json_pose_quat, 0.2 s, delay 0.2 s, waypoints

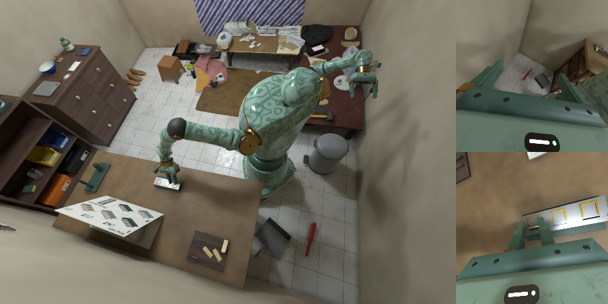R -94 -647 67, 44 -34 -83, -77 -61 -16, 27. L 249 449 221, 69 -58 -44, -59 -80 13, 110. Base. Camera 513 -500 1141, -45 18 -87, 59 79 -14
{"right": {"position": [-0.094, -0.647, 0.067], "rotation": [0.055, 0.852, -0.436, 0.286], "gripper": 0.027}, "left": {"position": [0.249, 0.449, 0.221], "rotation": [0.218, 0.817, -0.230, 0.481], "gripper": 0.110}, "base": [0.000, 0.000, 0.000]}

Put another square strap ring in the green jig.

{"right": {"position": [-0.096, -0.643, 0.061], "rotation": [0.055, 0.852, -0.436, 0.285], "gripper": 0.021}, "left": {"position": [0.250, 0.450, 0.221], "rotation": [0.218, 0.817, -0.230, 0.482]}, "base": [0.000, -0.001, -0.001]}
